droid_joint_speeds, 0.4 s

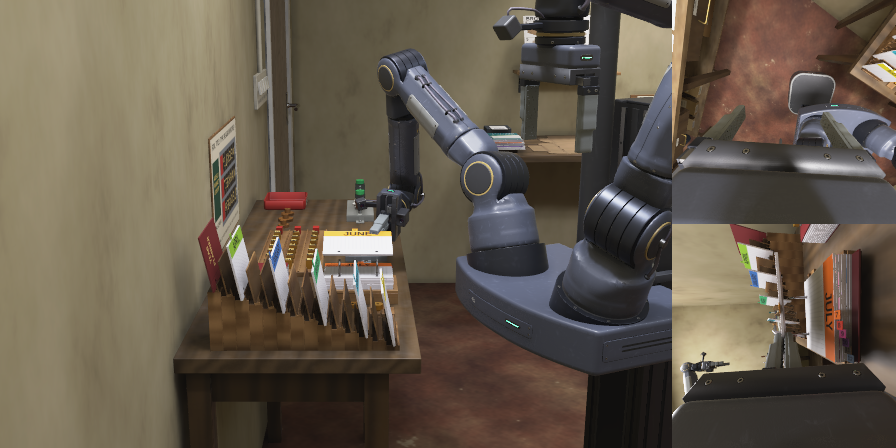R joints 64 35 -26 113 54 97 -91, 246 -386 128, 67 71 -19, -7 -20 -98, 3. L joints 19 -11 18 84 -17 105 -6, 302 325 444, 0 0 -100, 0 -100 0, 110. Torso joints 568. Base. Camera 981 1258 619, -35 -90 -25, -93 37 -1

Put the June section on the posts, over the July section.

[0.02, 0.04, 0.00, 0.00, 0.02, 0.00, -0.01, 1.00, 0.00, 0.00, 0.00, 0.00, 0.00, 0.00, 0.00, 0.00, 0.000, 0.000, 0.000, 0.000]
